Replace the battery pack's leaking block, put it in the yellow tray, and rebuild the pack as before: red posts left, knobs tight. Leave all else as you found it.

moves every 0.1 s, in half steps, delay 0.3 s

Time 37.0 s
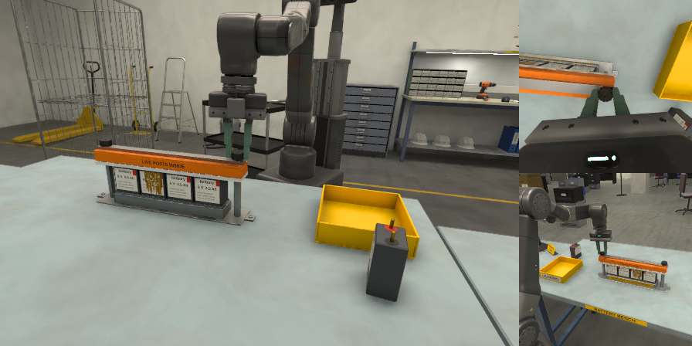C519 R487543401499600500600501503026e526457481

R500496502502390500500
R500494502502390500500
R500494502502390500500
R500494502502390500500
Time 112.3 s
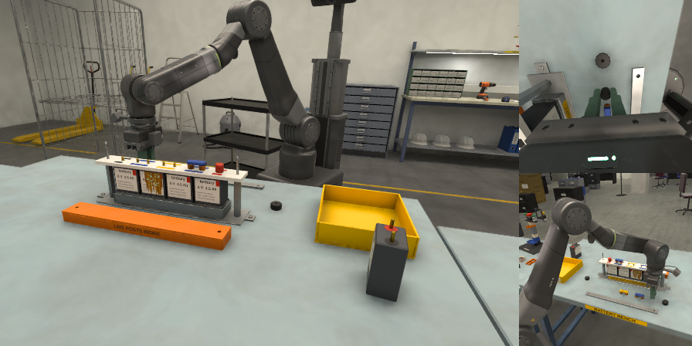C519 R420574449500600500526500597017e490466488

hold
R500500500500500500514
hold
hold
R502500502
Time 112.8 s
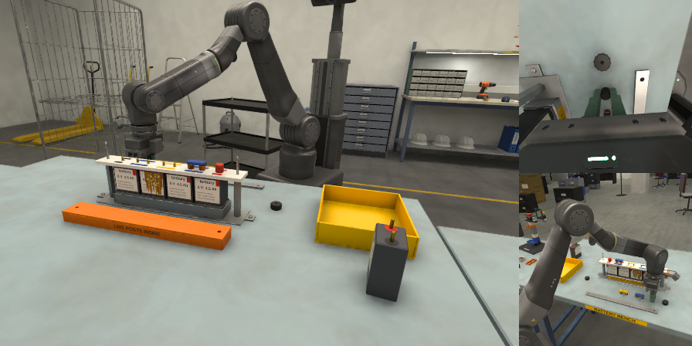C519 R420577450500600500526500597017e488468487

hold
R502480500
R502456500
R502426500
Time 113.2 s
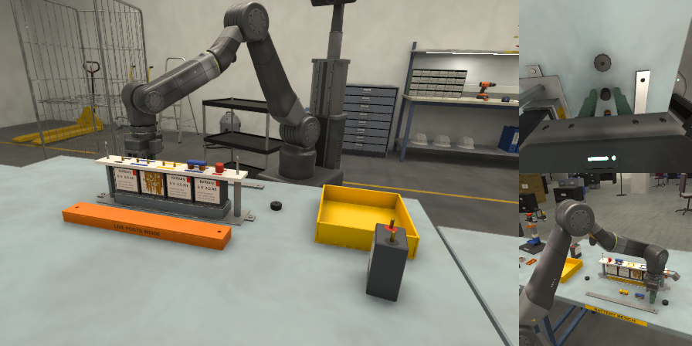C519 R420578450500600500526500597031e488468487

R504404499
R513394492
R527398480
R547418463
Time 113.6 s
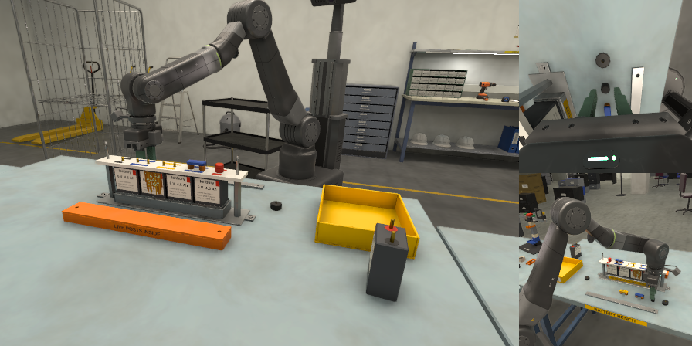C519 R420569449500600500526500597031e491465489

R567446446
R579470436
R585488433
R587496432
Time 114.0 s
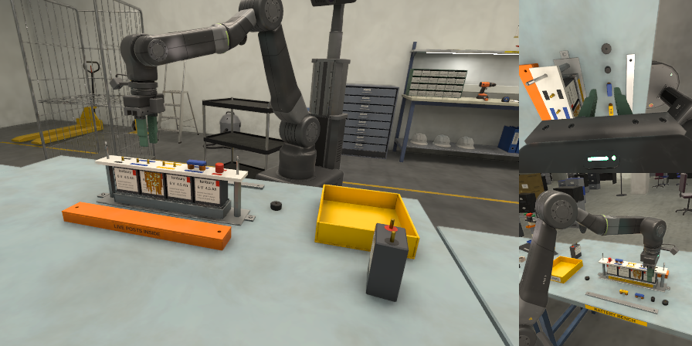C519 R426548445500600500526500597031e499459493

R587498432
R587498431
R585498431
R585498431
